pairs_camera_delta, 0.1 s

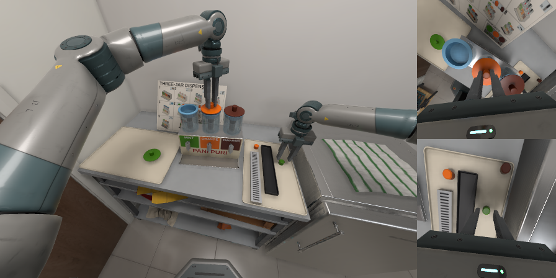R 374 92 688, 0 74 67, 98 13 -15, 41. L 11 -149 592, 0 74 67, 83 -38 42, 21. Base. Head 2 42. Camera 581, 0 -74 -67

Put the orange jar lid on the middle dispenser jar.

R: position x=+0 y=+0 z=+0 rotation rx=+0.0 ry=+0.0 rz=+0.0 | L: position x=-1 y=+6 z=+6 grip=-4 | base forward=+0 left=+0 turn_left=+0.0
